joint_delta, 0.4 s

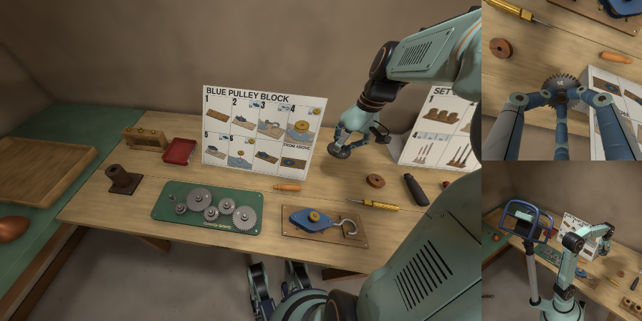R joints 29 2 100 6 67 -90, 378 -197 161, 0 -1 -100, 52 85 0, 18, tips 0 -17 145, 15 9 145, -15 8 145. Torso joints 114. Base. Camera 66 196 557, 62 -12 -78, -19 -98 0

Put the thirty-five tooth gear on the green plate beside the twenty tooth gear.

R391395607481494598485t500523486i472483478m528482477 B500500500
